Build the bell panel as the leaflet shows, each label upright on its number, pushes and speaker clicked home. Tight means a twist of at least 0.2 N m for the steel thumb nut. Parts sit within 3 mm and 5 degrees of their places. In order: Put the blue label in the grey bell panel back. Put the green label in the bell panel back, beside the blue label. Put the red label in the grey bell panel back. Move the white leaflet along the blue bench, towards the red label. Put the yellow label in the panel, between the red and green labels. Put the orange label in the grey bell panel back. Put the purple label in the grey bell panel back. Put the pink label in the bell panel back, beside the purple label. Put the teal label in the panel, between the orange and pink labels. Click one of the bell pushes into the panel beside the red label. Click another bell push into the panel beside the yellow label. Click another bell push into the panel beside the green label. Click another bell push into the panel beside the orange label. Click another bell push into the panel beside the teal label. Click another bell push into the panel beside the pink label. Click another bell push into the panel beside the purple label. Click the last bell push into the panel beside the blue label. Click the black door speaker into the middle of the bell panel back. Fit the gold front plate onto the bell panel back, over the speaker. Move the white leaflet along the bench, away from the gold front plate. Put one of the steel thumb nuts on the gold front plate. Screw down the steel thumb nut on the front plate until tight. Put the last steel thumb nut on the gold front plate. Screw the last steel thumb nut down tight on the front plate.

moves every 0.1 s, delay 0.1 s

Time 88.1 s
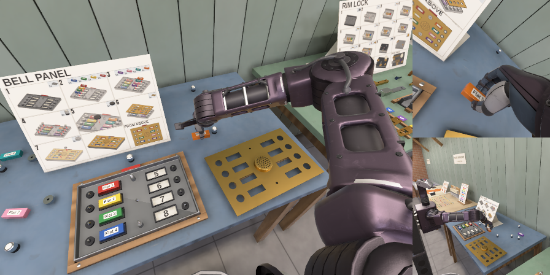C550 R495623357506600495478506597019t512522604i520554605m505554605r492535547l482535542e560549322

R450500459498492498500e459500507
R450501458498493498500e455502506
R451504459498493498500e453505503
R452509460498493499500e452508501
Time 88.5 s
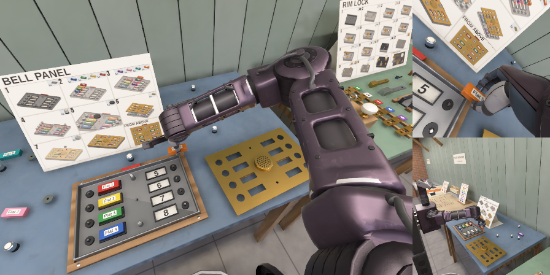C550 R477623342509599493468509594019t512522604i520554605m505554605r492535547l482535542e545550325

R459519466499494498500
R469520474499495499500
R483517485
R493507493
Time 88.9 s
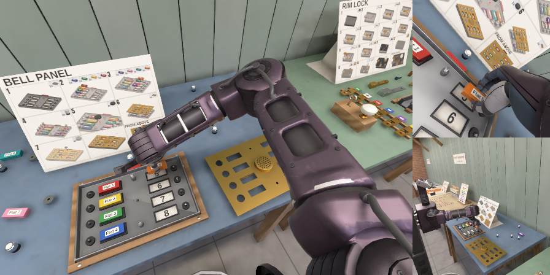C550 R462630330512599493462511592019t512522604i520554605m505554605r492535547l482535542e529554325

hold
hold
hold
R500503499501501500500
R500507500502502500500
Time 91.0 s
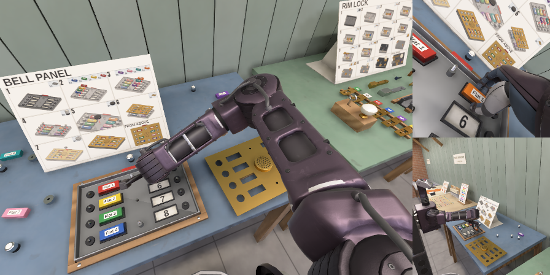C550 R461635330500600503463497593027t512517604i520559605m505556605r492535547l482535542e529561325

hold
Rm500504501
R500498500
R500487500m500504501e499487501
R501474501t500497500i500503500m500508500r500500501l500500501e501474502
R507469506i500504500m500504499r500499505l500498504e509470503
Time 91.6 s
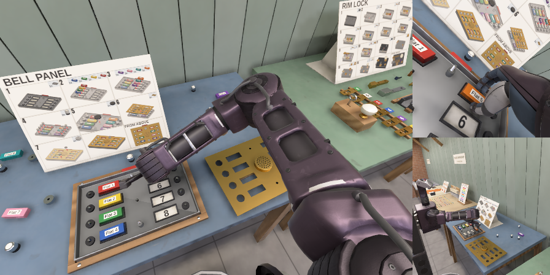C550 R462633330500600503463497593029t512518604i520559605m505560606r492535547l482535542e529560325

R517474515r500500504l500499503e522475502
R530484527499499500500r500500503l501498503
R539492536r500501503l501499504
R544497541498499500500
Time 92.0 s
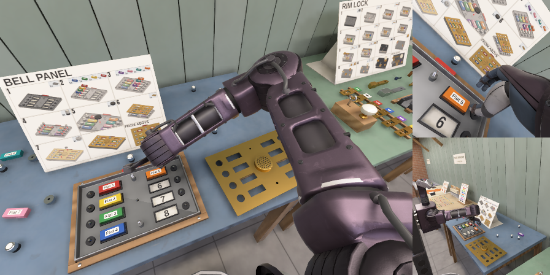C550 R468624335500600503463497593035t512516604i520563605m505564605r492534551l482533546e537551326

R544499541r500500503e545494494
R537499534e534493494
R527499524l500500501
R514499513r500499501
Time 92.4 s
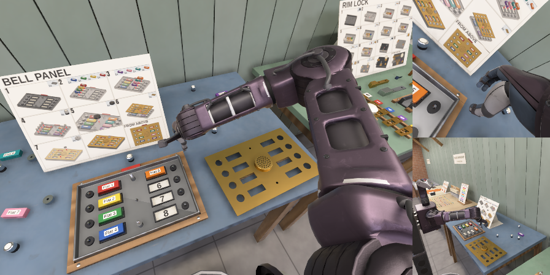C550 R484623350500600501462499592036t512515604i520563605m505564605r492534554l482532549e553548324

hold
hold
hold
hold
hold
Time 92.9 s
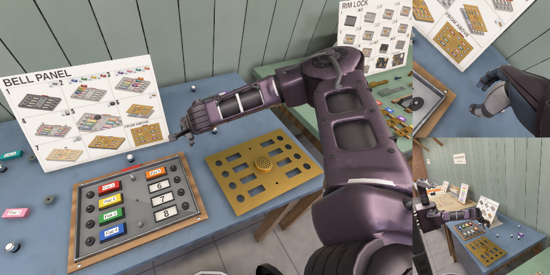C550 R488623354500600501462499592036t512515604i520563605m505564605r492533555l482532550e556548323

B504499500
B514497500
R499500500499500500500 B528494499
B542492499
B552490499
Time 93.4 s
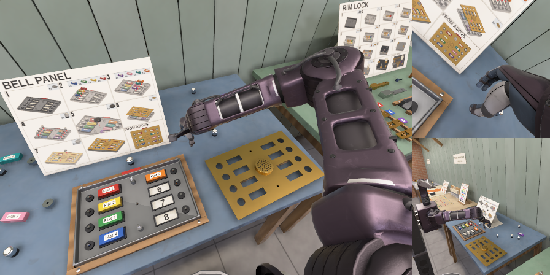C550 R487623355500600501462499592036t512515604i520563605m505564605r492533555l482532550e556548325

B557489499
B559488498
R500499499 B554489498
B547490499
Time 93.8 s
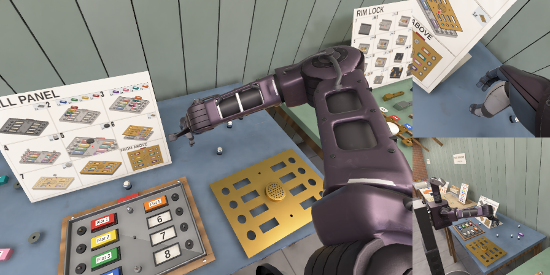C550 R488623354500600500462500592036t512515604i520563605m505564605r492533555l482532550e557548322

B534493500
B519496500
hold
hold
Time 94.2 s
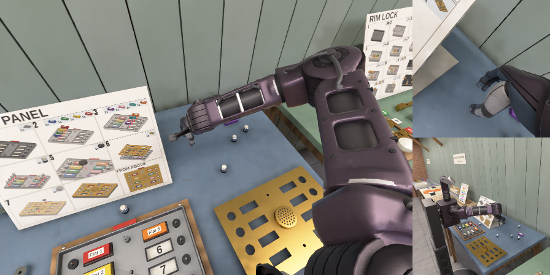C550 R488623353500600500462500592036t512515604i520563605m505564605r492533555l482532550e557547321

hold
hold
hold
hold
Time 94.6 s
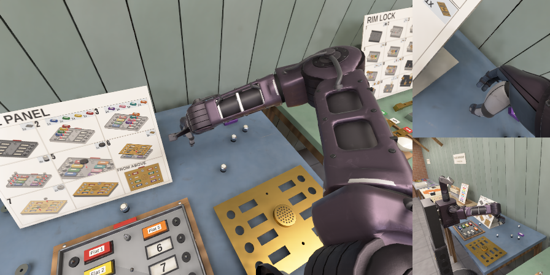C550 R488623354500600500462500592036t512515604i520563605m505564605r492533555l482532550e556548323

hold
hold
R513499511
R526500525
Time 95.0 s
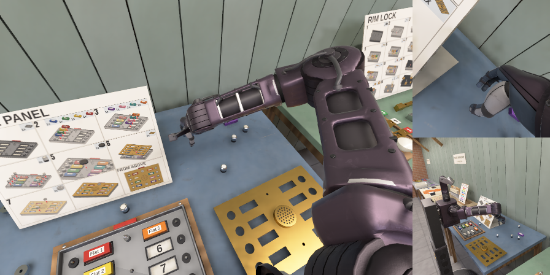C550 R488623354500600500462500592036t512515604i520563605m505564605r492533555l482532550e557548323

R539499537500499500500
R544499541e527505491
R546498543
R546500544501499500500e520509492
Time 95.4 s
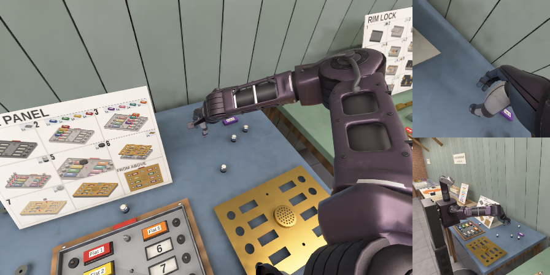C550 R500623366500600500461500592036t512515604i520563605m505564605r492533555l482532550e565548320

R545501543e512507495
R544503542501499500500e507509497
R538510536e499510501
R530517528501499499500
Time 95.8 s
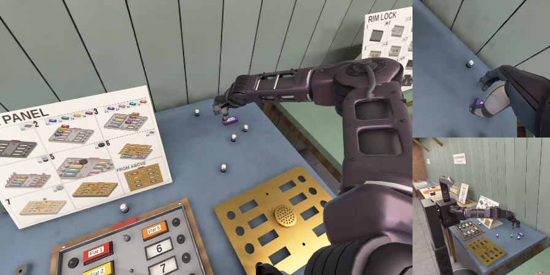C550 R518624383499600500460500592036t512515604i520563605m505564605r492533555l482532550e570551318

R517515516
hold
R501500500
hold
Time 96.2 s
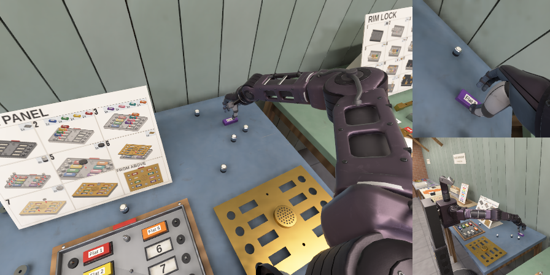C550 R526629390500600500459500591036t512515604i520563605m505564605r492533555l482532550e568555319

hold
hold
R500508498
R501516497t501505500i500495500m501496500
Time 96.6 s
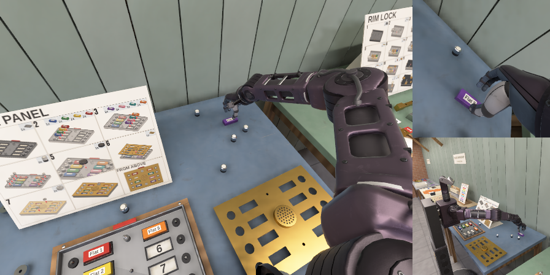C550 R526629391500600500459500591036t512515604i520563605m505564605r492533555l482532550e568555319

R501520497
R500518498i500495500m500496500
R500511499t500504500i500495500m500496500
Ri500495500m500496500
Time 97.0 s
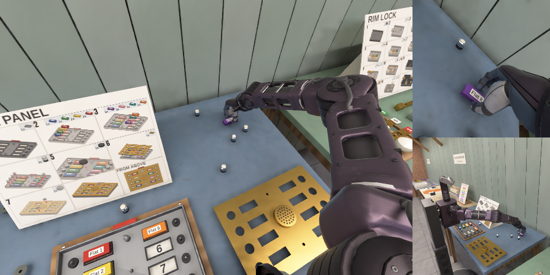C550 R527636390500600500459500591026t513520604i520558605m505560605r492533555l482532550e567559319

Rt500503500i500495500m500496500
Rt500499500i500499500m500496500
Rm500496500
Rm500495500
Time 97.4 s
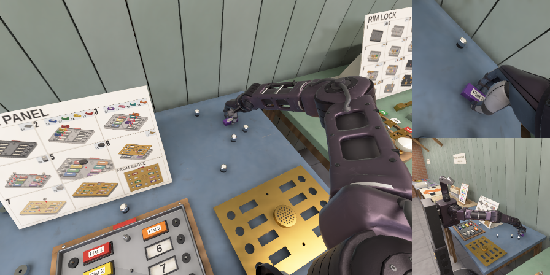C550 R527636390500600500459500591022t513520604i520555606m505555605r492533555l482532550e567559319

Rt500506499i500496499m500499500
Rt501513497i499493498m500498498r500500498l500501498
Rt501517496i499492498m500496498l501500498
R499492498m499495498r500500497l501500498
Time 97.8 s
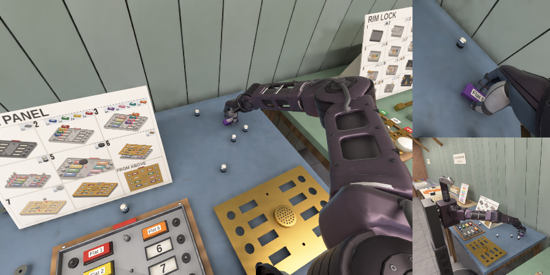C550 R527636390500600500459500591020t512522604i520554605m506555605r492533554l482533549e567559319

R499479498i499492498m499494498l501500498
R502469492500501500500t502513497r500500498l500500498
R508468480r500500498l500500498
R514475468
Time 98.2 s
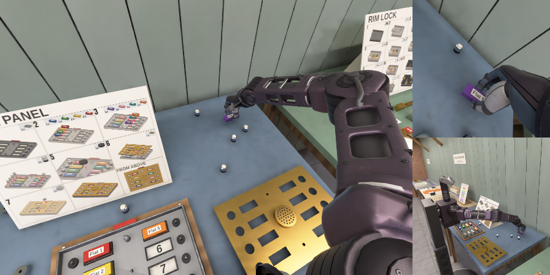C550 R527629389500600500460500592019t512522604i520554606m505555605r492533552l483533547e570556318

R518483462500501500500r500500498l500500498
R515491467
R508496480499501501500r500500498l500501498
hold
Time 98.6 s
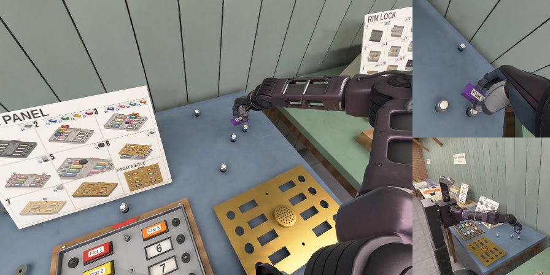C550 R533623376500600501461499592019t512522604i520554606m505554605r492533549l482533544e584551310

hold
Rr500501499l500501499
hold
hold
hold
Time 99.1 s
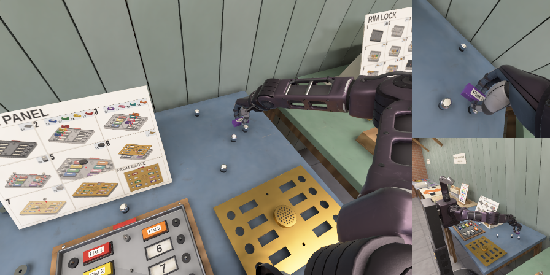C550 R533623376499600500461500592019t512522604i520554606m505554605r492534548l482534543e584551309

R500500499r499501499l500501500
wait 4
Rr500501500 B497504500
B493510500
B487518500
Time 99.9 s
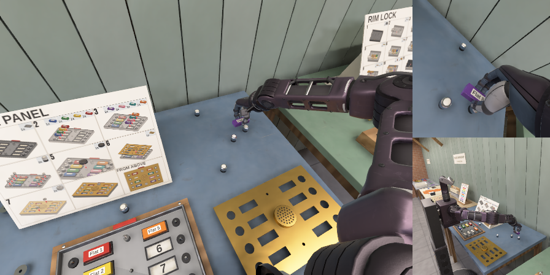C550 R534623376499600500461500592019t512522604i520554606m505554605r491535547l482535543e584551309

R497497496501500499500 B481525500
B476532500
B472538501
B467545501
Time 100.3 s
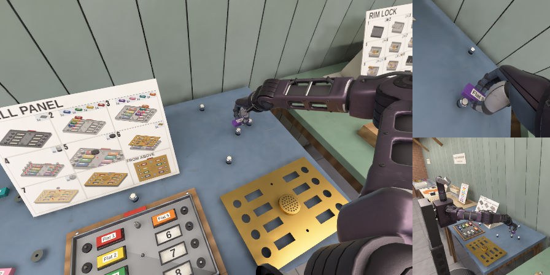C550 R533623376500600500461500592019t512522604i520554606m505554605r491536547l482535543e584551309

B464549500
B460553500
B458556500
B457558501
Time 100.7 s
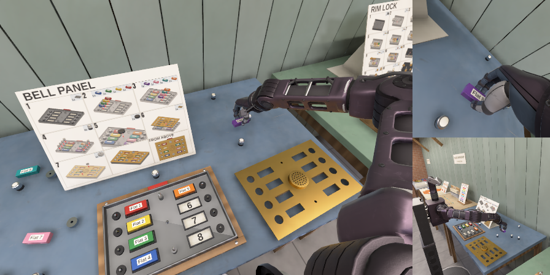C550 R533623376500600500461500592019t512522604i520554606m505554605r491536547l482535543e584551309

B456560501
B456560501
B457559500
B458557500
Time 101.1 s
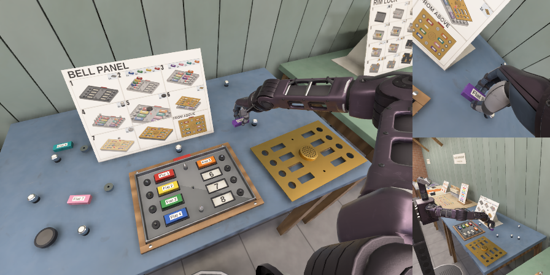C550 R534623376500600500461500592019t512522604i520554606m505554605r491536547l482535543e584551309

B459554500
B463550500
B466546500
B470540501
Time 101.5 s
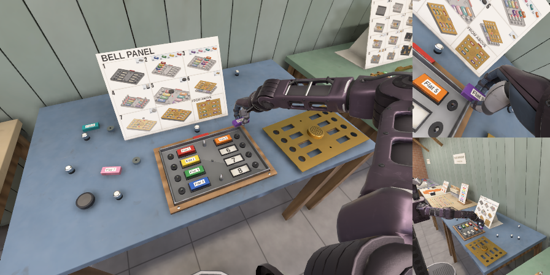C550 R534623376500600500461500592019t512522604i520554606m505554605r491536547l482535543e584551310

B475534501
B480527500
B485521500
B490513500
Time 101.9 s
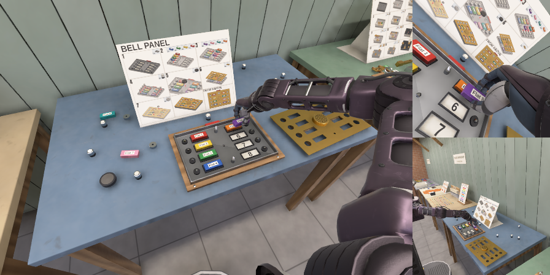C550 R534623376500600500461500592019t512522604i520554606m505554605r491536547l482535543e585551310

hold
hold
hold
hold
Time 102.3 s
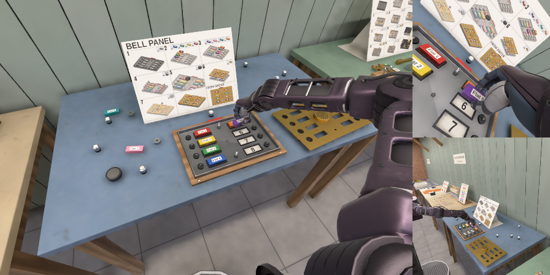C550 R534623376500600500461500592019t513522604i520554606m505554605r491536547l482535543e585551310

hold
hold
hold
Rt501514496i498491497m500495498
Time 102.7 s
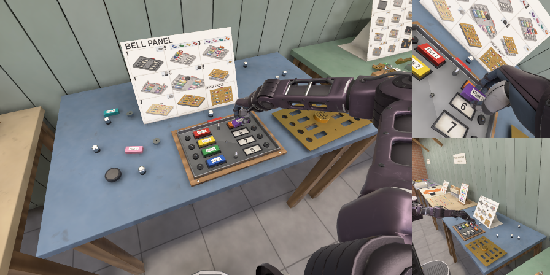C550 R534623376500600500461500592019t513522604i520554606m505554605r491536547l482535543e584551309

hold
hold
R505499486499501498500
R511500471497501496500
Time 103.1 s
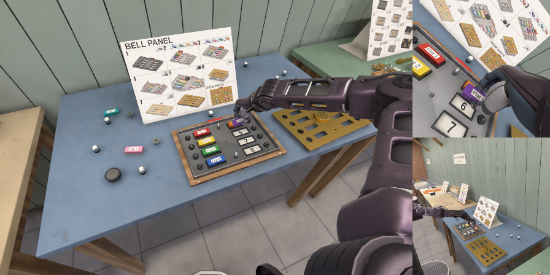C550 R534623376500600500461500592019t512522604i519554605m505554605r491536547l482535543e584551309

R518505456495502494500
R520512451494502493500
R518518456495502493500
R512520468496501495500
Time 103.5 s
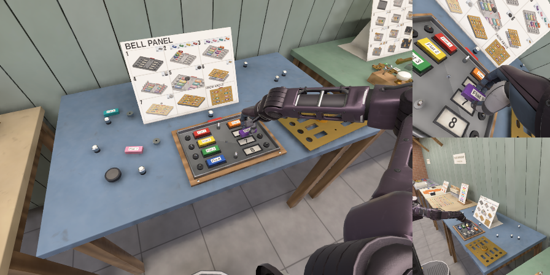C550 R539625362507600495464507593019t512522604i519554605m505554605r491536547l482535543e592552303

R506514483
R502507493
hold
hold
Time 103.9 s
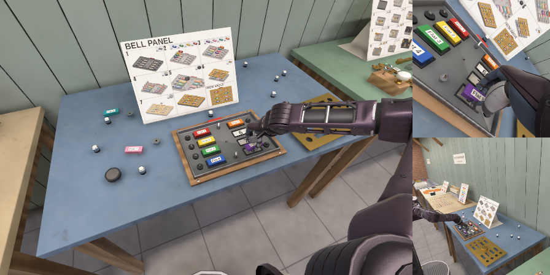C550 R543631354511599492465512593019t512522604i519554605m505554605r491536547l482535543e595554299

hold
hold
hold
R499499500
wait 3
R499503499501502500500
R499506498501503500500
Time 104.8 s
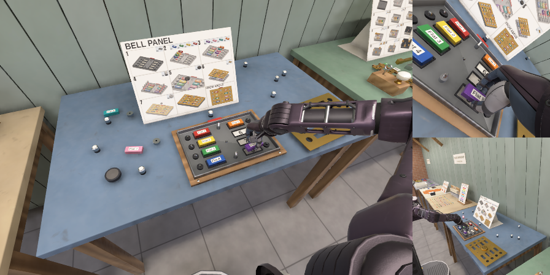C550 R543631354511599492465512593019t512522604i519554605m505554605r491536547l482535543e595554299

R498508499
R497507500501501501500
R499506499505501506500
R502505497509501511500
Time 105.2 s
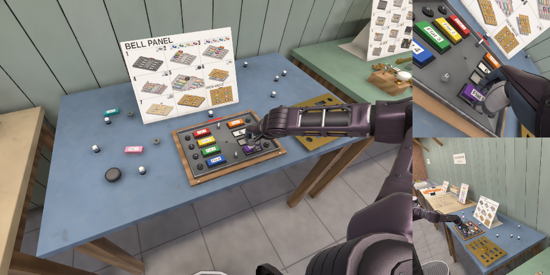C550 R542634354510599493467510594019t512522604i519553605m505554605r491536547l482535543e594555300

R502504497508500510500
R501502498
hold
hold
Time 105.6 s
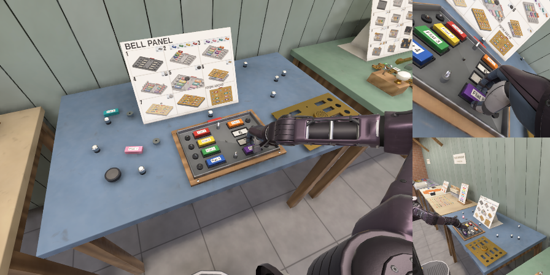C550 R543635354499600501467499594019t512522604i519553605m505554605r491536547l482535543e597557296

R499499499t501507498i500496499m500498499
Rt501500500i500500501m500499500
Rt500498500i500502500m500502500
R499497500t500496500i500504500m500504500
